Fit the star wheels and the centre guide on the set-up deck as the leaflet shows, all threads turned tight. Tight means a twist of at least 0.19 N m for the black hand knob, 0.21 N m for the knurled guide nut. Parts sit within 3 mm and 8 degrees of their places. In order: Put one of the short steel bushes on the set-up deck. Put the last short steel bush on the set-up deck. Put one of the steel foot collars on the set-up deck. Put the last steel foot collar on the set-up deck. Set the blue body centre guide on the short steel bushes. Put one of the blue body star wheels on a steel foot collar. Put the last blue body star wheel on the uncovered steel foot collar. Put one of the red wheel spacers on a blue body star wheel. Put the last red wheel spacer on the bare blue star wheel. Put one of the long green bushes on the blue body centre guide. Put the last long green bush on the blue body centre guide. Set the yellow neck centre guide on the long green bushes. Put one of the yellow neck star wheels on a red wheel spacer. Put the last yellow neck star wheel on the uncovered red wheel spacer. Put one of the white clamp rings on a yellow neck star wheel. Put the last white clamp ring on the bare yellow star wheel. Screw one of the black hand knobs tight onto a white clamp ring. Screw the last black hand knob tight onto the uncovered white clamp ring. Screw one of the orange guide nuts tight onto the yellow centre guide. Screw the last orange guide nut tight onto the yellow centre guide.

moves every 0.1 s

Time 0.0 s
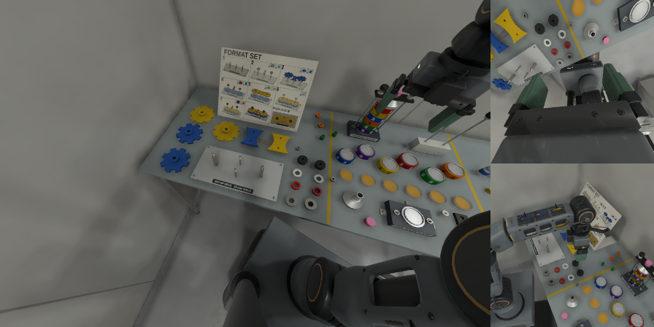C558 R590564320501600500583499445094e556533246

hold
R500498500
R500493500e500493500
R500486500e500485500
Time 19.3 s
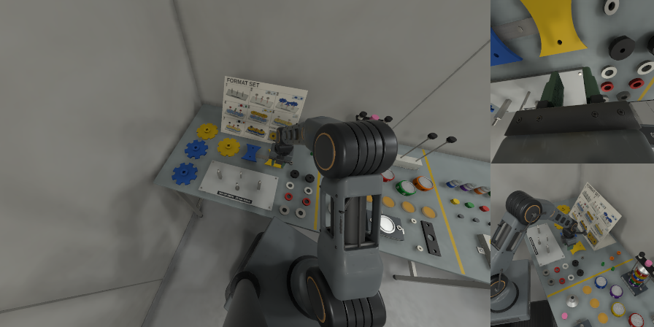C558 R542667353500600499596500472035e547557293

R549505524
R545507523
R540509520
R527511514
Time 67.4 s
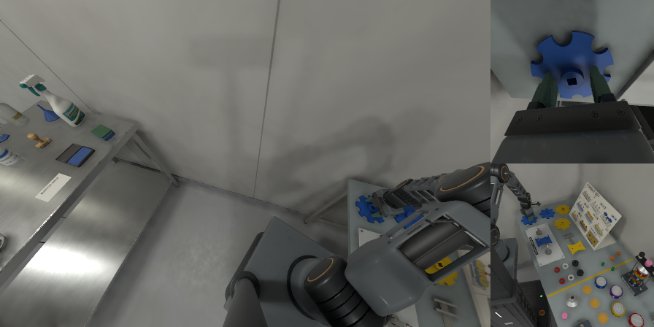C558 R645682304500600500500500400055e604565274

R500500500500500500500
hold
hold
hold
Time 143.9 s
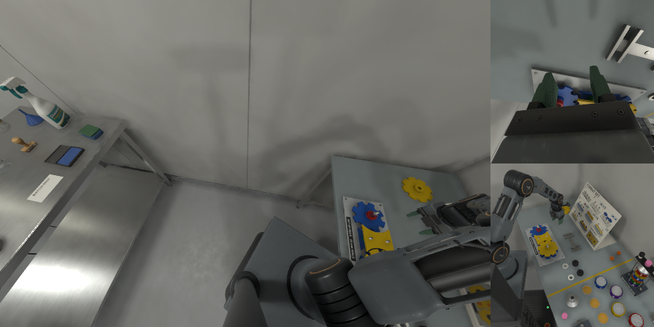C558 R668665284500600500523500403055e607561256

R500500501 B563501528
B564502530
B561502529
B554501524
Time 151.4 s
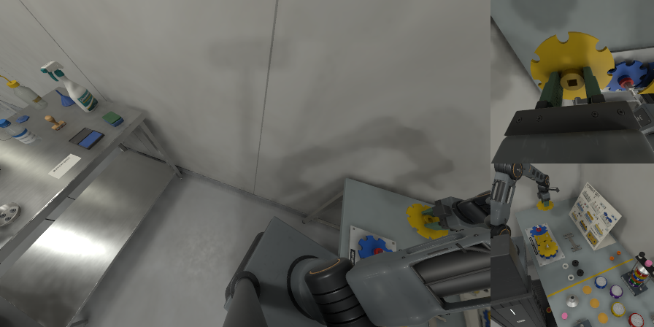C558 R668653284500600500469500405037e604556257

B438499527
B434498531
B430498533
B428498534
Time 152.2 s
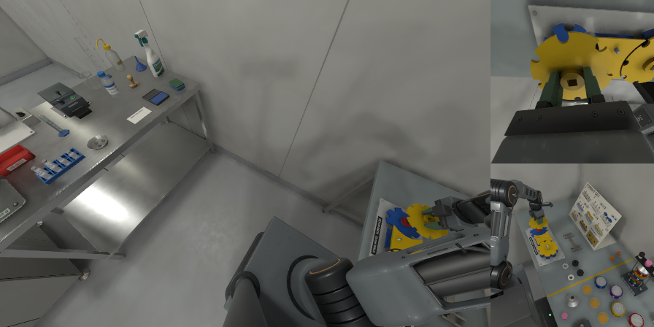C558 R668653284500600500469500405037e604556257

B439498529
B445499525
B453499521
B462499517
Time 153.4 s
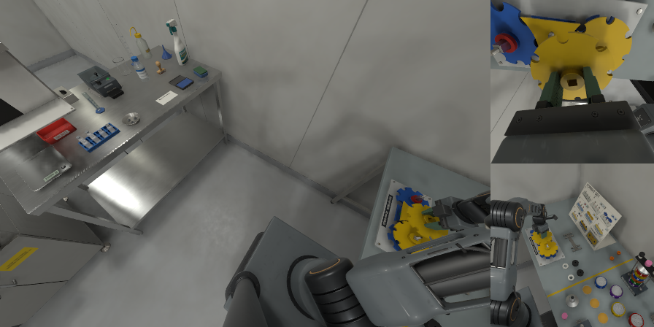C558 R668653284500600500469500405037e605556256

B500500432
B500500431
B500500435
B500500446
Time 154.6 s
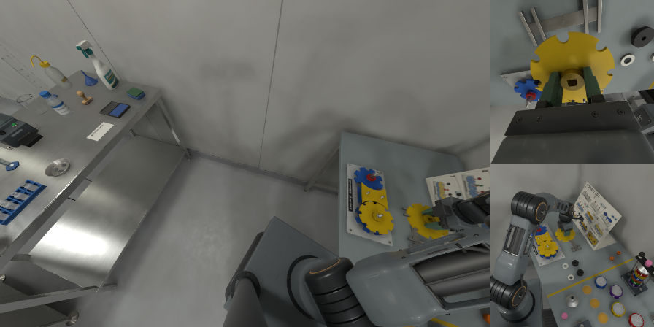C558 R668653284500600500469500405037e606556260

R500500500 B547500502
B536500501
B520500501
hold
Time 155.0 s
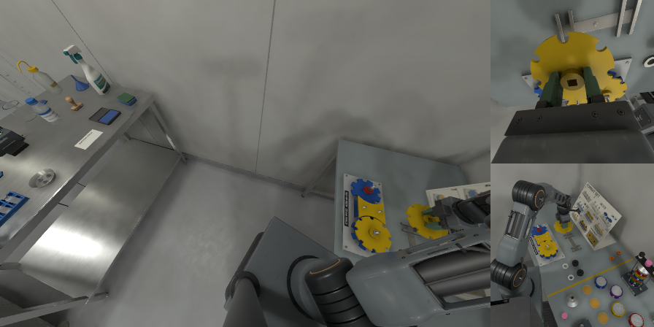C558 R668653284500600500469500405037e604556257

hold
hold
hold
hold
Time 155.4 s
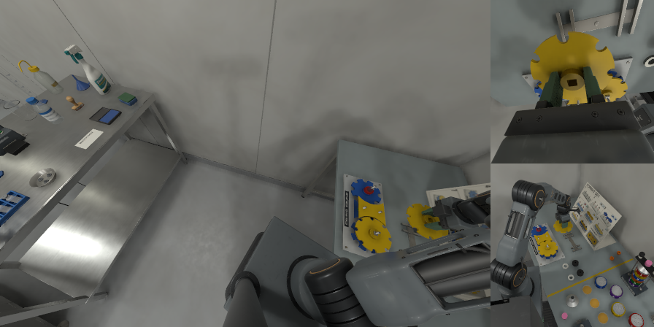C558 R668653284500600500469500405037e604556257

hold
R495499507 B500500500
R489500515
R481500527
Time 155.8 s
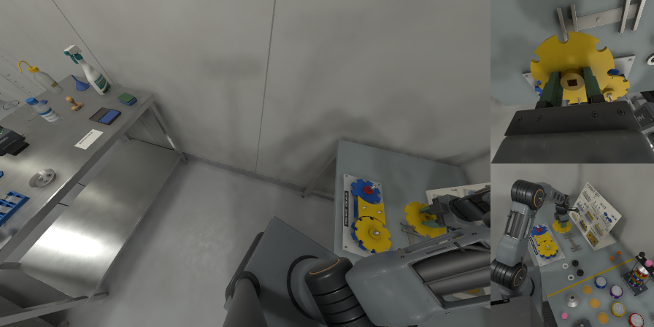C558 R666653287500600500469500405037e603555259

R475499536
R471499542
R470500543
R470501543
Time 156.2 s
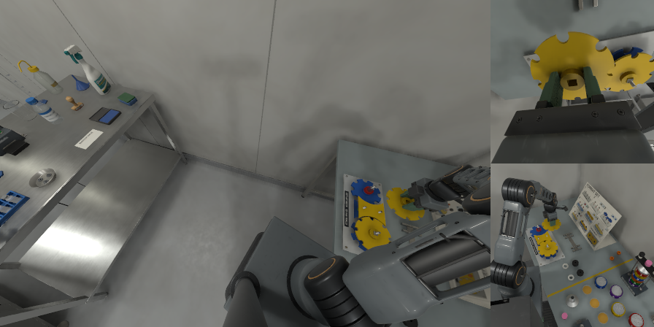C558 R655653303500600500469500405037e598554266

R471501542
R473503539
R476505534
R484507522
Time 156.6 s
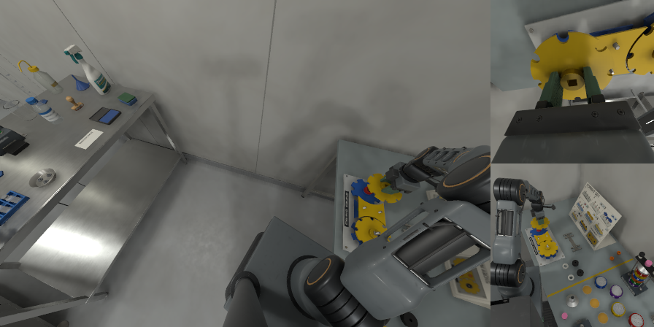C558 R643655319500600500468500405037e593555273

R492507511
R498505504
R500502501
hold
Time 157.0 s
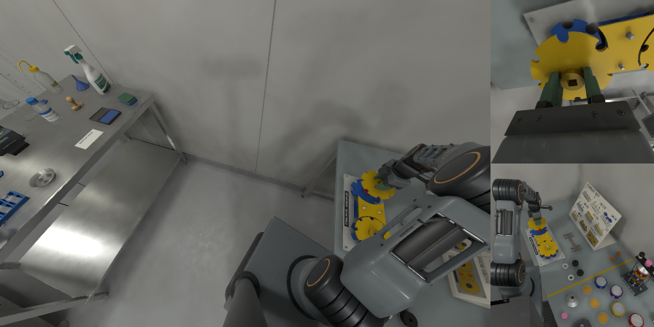C558 R641657322500600500469500405037e593556275

hold
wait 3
R500503499
R500507498
R500511498
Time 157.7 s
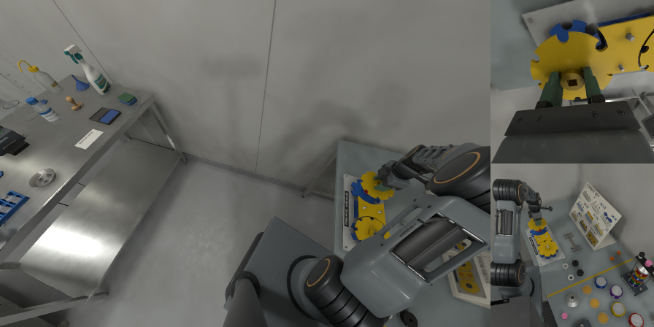C558 R641658322500600500469500405037e594557276

R500512499
R500513500
R500513500
R500514500
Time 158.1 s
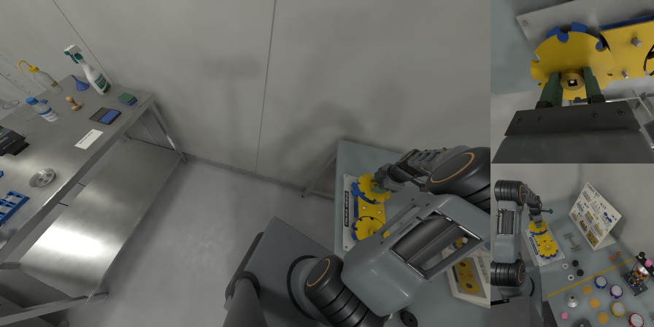C558 R641663321500600500469500405037e595559277

R500515500
R500514499
R500510499
R500506500
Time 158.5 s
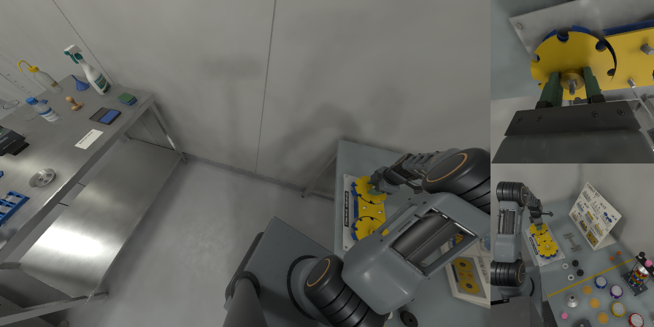C558 R641669321500600501469501405037e597562279

hold
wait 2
R500500499500500500512
hold
hold
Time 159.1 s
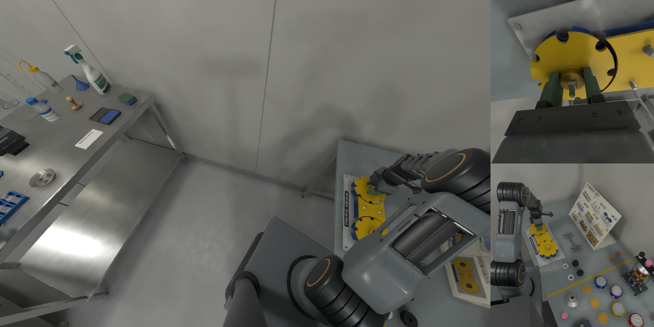C558 R641670321500600501469501405037e597562279

hold
hold
hold
R500496501
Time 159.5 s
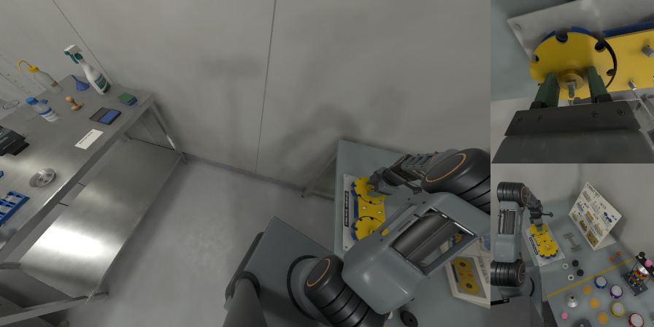C558 R641670321500600500469500405049e597562279

R500487501
R500477496500500500504
R499470486
R498473473
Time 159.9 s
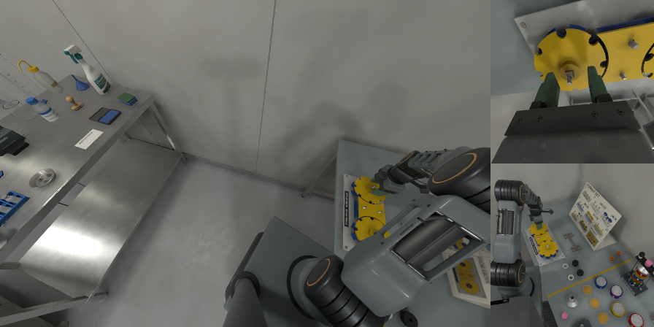C558 R641662319500600501469501405049e594557275

R496487458
R495500449
R494506445
R493508444
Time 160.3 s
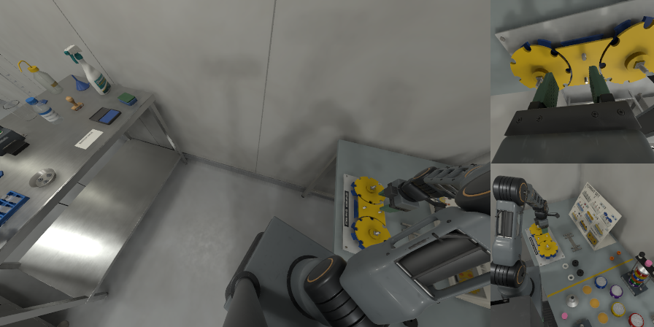C558 R639659300500600501469501405053e592549265

R493508445
R492508444
R491508445
R491509445
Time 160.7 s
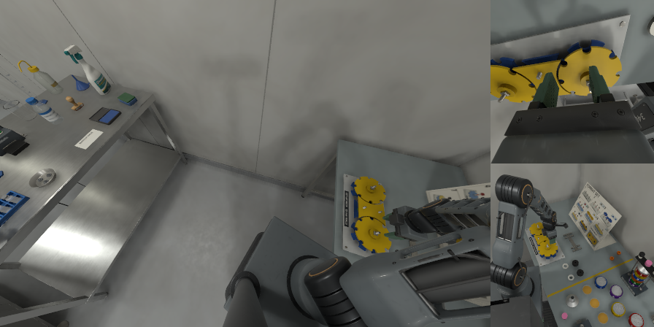C558 R636663277500600501469501405053e591545255

R491508445
R490508445
R490508445
R491510447
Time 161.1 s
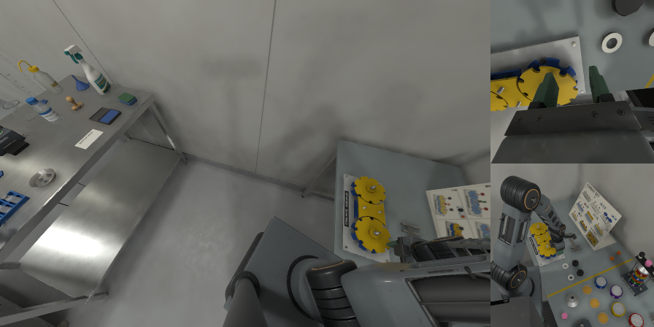C558 R632666254500600501469501405053e591543245

R492512451
R493513459
R495512474
R498510487
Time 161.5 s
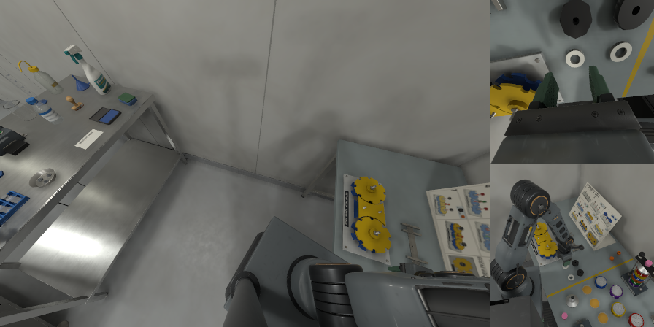C558 R629671238500600501469501405053e594545237

hold
R500502499
R500500500
hold
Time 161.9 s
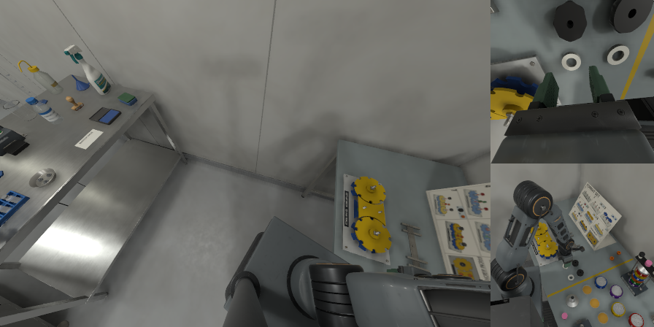C558 R629673236500600500469500405053e596546236

hold
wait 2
R501508500
R501517500
R501524500
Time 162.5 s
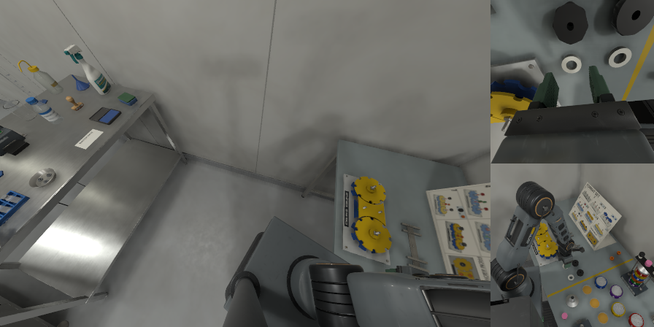C558 R629676236500600500469500405053e599548236

R501525500
R501521500
R500515500
R499508500
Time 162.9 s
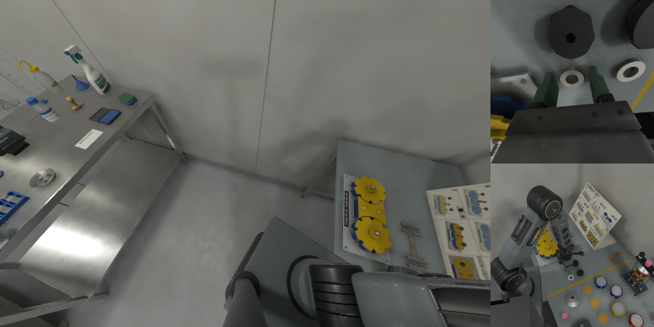C558 R629685236500600500469500405053e606554236

hold
hold
R500500501500500500472
hold
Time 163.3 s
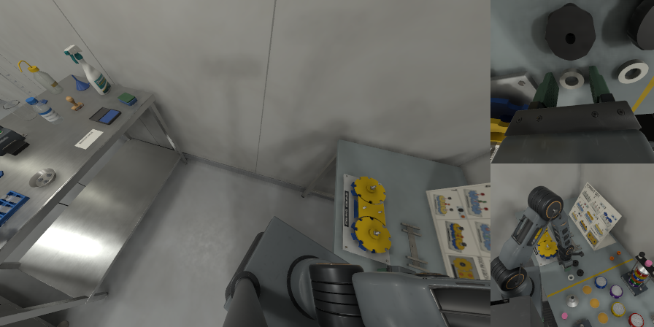C558 R629685236500600500469500405053e607555236

R500500500
hold
hold
hold
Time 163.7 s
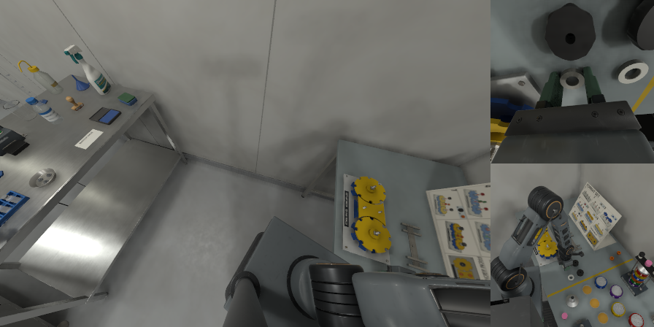C558 R629685236500600500469500405037e607555236

hold
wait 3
R500494500
R501487500
R500474500
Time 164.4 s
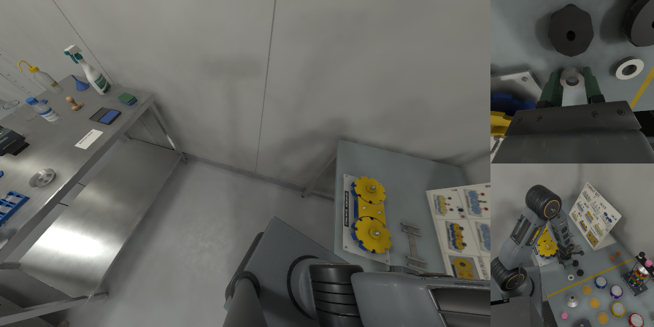C558 R629682236500600500469500405037e605553236

R501464503
R503461516
R506466532
R508475544
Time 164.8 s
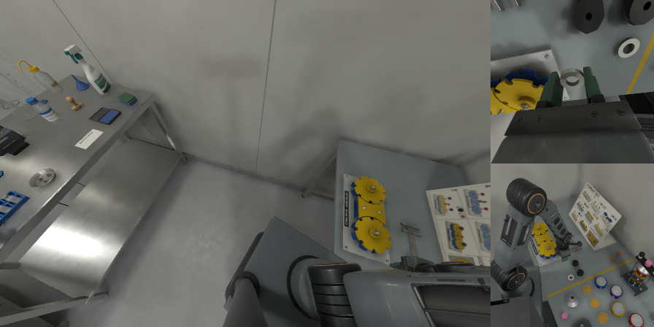C558 R631667245500600500469500405037e592544239

R509483550
R509489552
R510492553
R509494554
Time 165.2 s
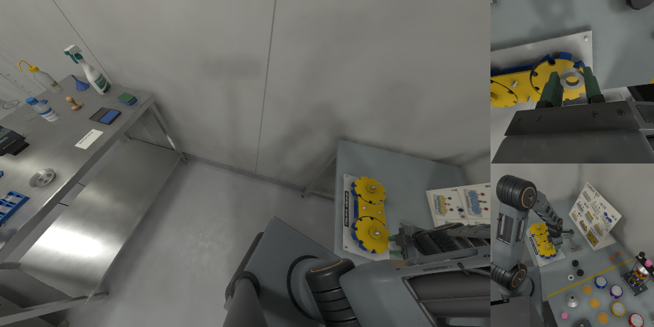C558 R634662263500600500469500405037e590543249

R509494555
R509494554
R508494554
R508494554
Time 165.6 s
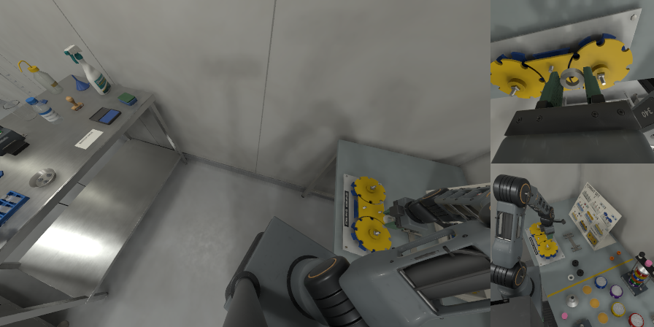C558 R638659288500600500469500405037e590546258

R507493554
R506493554
R505494553
R504497550
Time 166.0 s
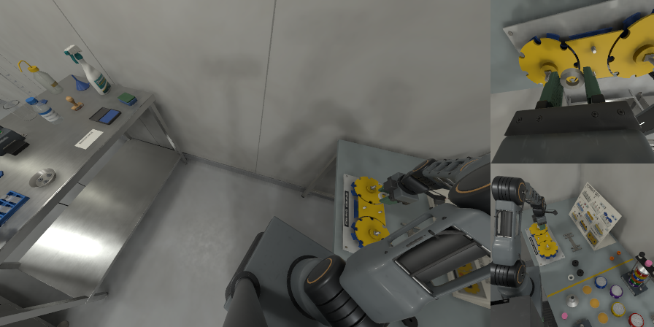C558 R640657308500600500469500405037e592551268

R504500544
R503504530
R502507516
R501505505
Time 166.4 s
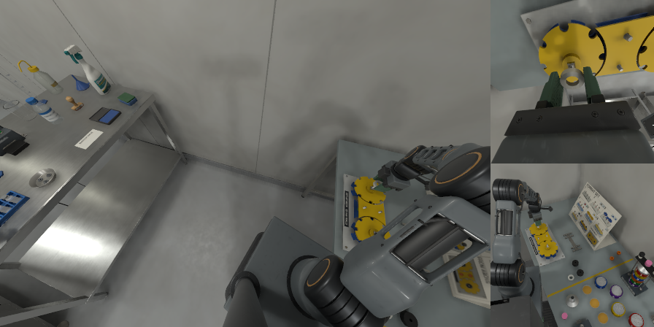C558 R641658321500600500468500405037e593556275

R500502501
hold
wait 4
R501503500
R501507500
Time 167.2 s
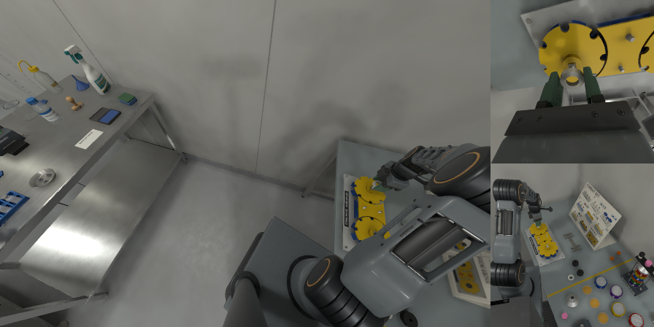C558 R641659321500600500469500405037e594557276

R501509500
R500510500
R499513500
R499515500
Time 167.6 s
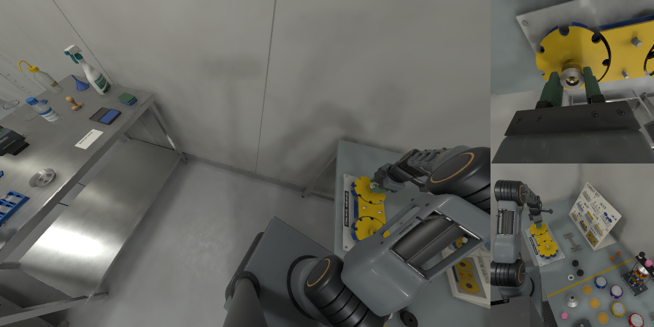C558 R641664322500600500469500405037e595559277

R500513500
R500509500
R500504500
hold
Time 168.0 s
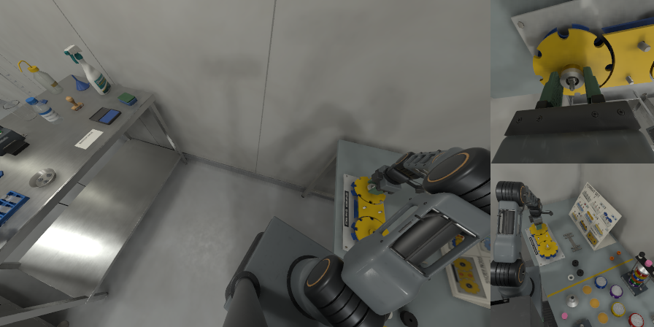C558 R641667322500600500469500405037e596561278

hold
R500501500499500500510
hold
hold
hold
